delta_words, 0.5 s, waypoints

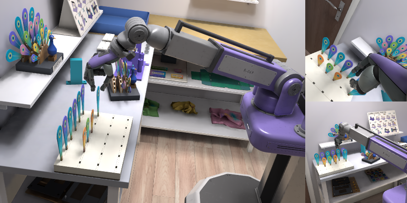R -126 533 957, -1 100 -3, -100 -2 -7, 15, tips 15 33 122, 24 63 123, 6 63 123, -8 31 78, -18 32 70. Base. Camera 698, 5 51 86, 99 -11 0

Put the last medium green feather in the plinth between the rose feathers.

R left 18 down 41 near 84 tipnear 4 cw 3 open 1t500500500i500500501m500500500r500500500l500500500 B500500500
